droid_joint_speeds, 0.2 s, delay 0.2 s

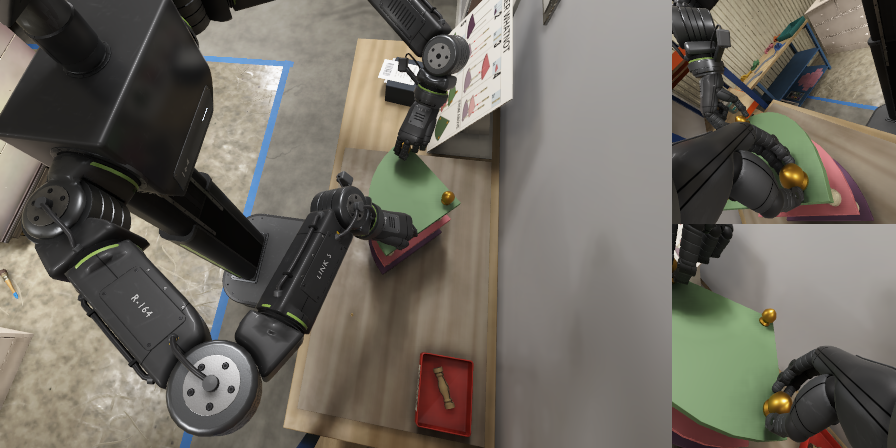R joints 91 39 -107 116 45 -64 81, 512 -84 265, 0 0 -100, 98 18 0, 21, tips 11 21 104, 21 53 105, 5 56 105, -8 34 48, -18 34 44. L joints 87 39 -100 81 126 -66 -78, 518 123 266, 0 0 -100, 32 95 0, 21, tips 13 -22 104, 21 -57 106, 6 -55 105, -8 -34 48, -18 -34 44. Torso joints 926. Base. Camera 491 -308 941, -14 32 -94, 98 17 -8

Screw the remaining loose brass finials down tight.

[0.05, -0.03, -0.11, -0.54, 2.29, 0.50, -3.42, 0.63, 0.004, -0.022, 0.000, 0.002, 0.029, 0.001, 0.000, 0.026, 0.001, 0.000, 0.000, 0.007, 0.000, 0.000, 0.000, 0.63, 0.03, -0.86, 0.70, -1.74, 0.90, 3.15, 0.64, 0.000, 0.018, 0.000, 0.003, -0.022, -0.002, 0.001, -0.032, -0.002, 0.001, 0.003, 0.008, -0.002, 0.004, 0.005, 0.007, 0.000, 0.000, 0.00]
